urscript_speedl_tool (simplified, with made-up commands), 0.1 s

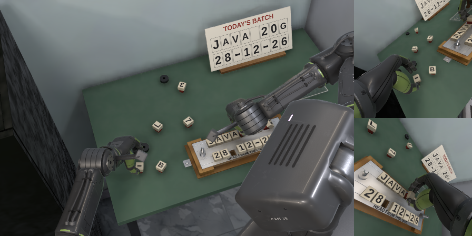R 133 1065 725, 24 97 7, -33 1 94, 20, tips 15 29 124, 24 64 125, 6 64 126, -10 43 56, -22 42 51. L -164 1077 623, 25 97 -1, -5 1 -100, 36, tips 15 -22 125, 24 -72 126, 6 -73 126, -10 -40 66, -21 -40 59. Base. Camera 1130, -4 81 58, 100 5 0

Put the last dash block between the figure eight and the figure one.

right: speedl(in_tool([0.009, 0.001, 0.040, 0.00, 0.00, 0.00]), a=5)
right: rq_move(240)
right: set_thumb([0.000, 0.000, 0.000])
right: set_index([0.000, 0.000, 0.000])
right: set_middle([0.000, 0.000, 0.000])
right: set_ring([0.000, 0.000, 0.000])
right: set_little([0.000, 0.000, 0.000])
left: speedl(in_tool([-0.011, 0.000, 0.042, 0.00, 0.00, 0.00]), a=5)
left: rq_move(160)
left: set_thumb([0.000, 0.000, 0.000])
left: set_index([0.000, 0.000, 0.000])
left: set_middle([0.000, 0.000, 0.000])
left: set_ring([0.000, 0.000, 0.000])
left: set_little([0.000, 0.000, 0.000])
set_base([0.000, 0.000, 0.00])
